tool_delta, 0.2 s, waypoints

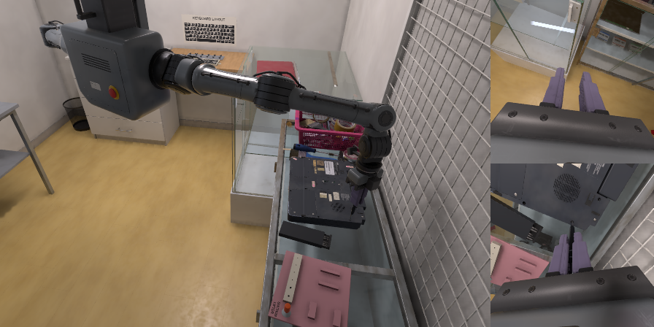R 369 676 711, 0 100 0, 90 0 43, 9. L -383 594 1592, 74 67 3, 4 0 -100, 26. Base. Camera 1758, 1 60 80, 100 -2 0

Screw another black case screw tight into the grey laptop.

R500500498501501497492 L500500500 B500500500
